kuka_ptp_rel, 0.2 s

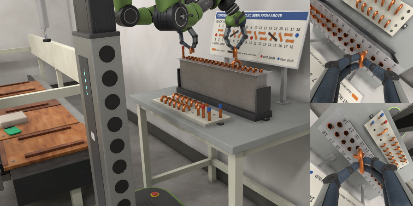R joints -21 -2 109 -30 -82 -131, 481 -127 303, -2 1 -100, -85 52 2, 8, tips 0 -13 145, 12 12 147, -12 12 147. L joints 0 0 105 -17 -112 -66, 470 208 275, 19 -32 -93, -46 80 -38, 7, tips 0 12 145, 12 -12 146, -12 -12 146. Torso joints 834. Base. Camera -520 -1291 522, 43 86 -29, 88 -46 -7

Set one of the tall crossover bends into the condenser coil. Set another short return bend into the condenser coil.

R: PTP_REL {A1 0.15, A2 -0.25, A3 -1.94, A4 -0.19, A5 2.01, A6 0.99}
R: GRIP(0.0)
L: PTP_REL {A1 -0.03, A2 0.21, A3 -2.09, A4 0.21, A5 1.83, A6 0.62}
L: GRIP(0.0)
